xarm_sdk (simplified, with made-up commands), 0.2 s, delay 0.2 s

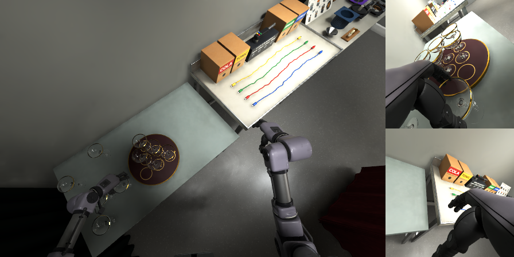R 420 -320 339, 0 0 -100, 100 0 0, 96, tips 15 -8 124, 26 102 125, 5 103 125, -11 40 66, -27 38 60. L 257 402 101, 0 0 -100, -79 61 0, 85, tips 15 3 124, 25 -98 126, 5 -95 125, -11 -40 66, -27 -37 60. Base. Head -3 69. Camera 216 -3 1011, 36 -2 -93, -5 -100 0
right.set_servo_cartesian([420.4, -319.9, 338.8, 179.9, -0.2, 90.0])
right.set_gripper_position(848)
right.move_thumb(14.9, -8.4, 124.1)
right.move_index(25.6, 101.8, 125.0)
right.move_middle(5.0, 102.8, 125.5)
right.move_ring(-11.3, 40.3, 66.1)
right.move_little(-27.0, 37.6, 59.9)
left.set_servo_cartesian([256.6, 401.7, 101.5, -179.9, 0.2, -127.5])
left.set_gripper_position(752)
left.move_thumb(15.1, 3.4, 124.1)
left.move_index(25.2, -98.0, 125.7)
left.move_middle(5.0, -95.1, 125.4)
left.move_ring(-11.3, -40.3, 66.2)
left.move_little(-26.9, -37.2, 59.7)
base.move(0.0, 0.0, 0.0)
head.move(-3.1, 68.7)

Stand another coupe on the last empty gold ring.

right.set_gripper_position(850)
right.move_thumb(14.9, -8.6, 124.5)
right.move_index(25.9, 102.2, 125.5)
right.move_middle(5.0, 102.6, 125.5)
right.move_ring(-11.2, 40.4, 66.2)
right.move_little(-27.1, 36.8, 59.4)
left.set_servo_cartesian([256.5, 401.9, 105.6, -180.0, 0.3, -127.4])
left.set_gripper_position(590)
left.move_thumb(15.0, -15.6, 126.4)
left.move_index(25.3, -92.2, 127.8)
left.move_middle(5.0, -88.1, 126.0)
left.move_ring(-11.4, -40.4, 61.0)
left.move_little(-27.0, -37.2, 55.0)
